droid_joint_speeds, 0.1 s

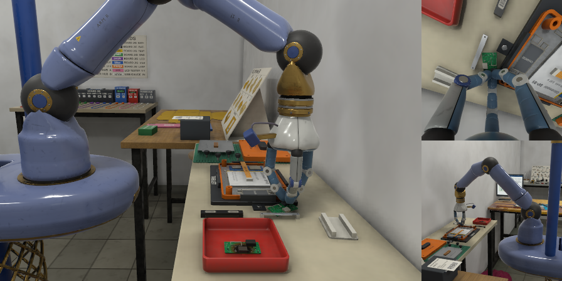R joints -3 39 -28 90 21 57 -117, 552 -141 828, 0 0 -100, 7 100 0, 0, tips 0 -8 146, 8 4 146, -5 4 147. Torso joints 425. Base. Camera 398 -673 1047, 1 98 -22, 100 -1 1

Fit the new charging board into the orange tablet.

[-0.01, 0.05, -0.07, -0.08, 0.07, 0.05, 0.36, 1.00, 0.000, 0.000, 0.000, 0.000, 0.000, 0.000, 0.000, 0.000, 0.000, 0.000, 0.000, 0.000, 0.00]
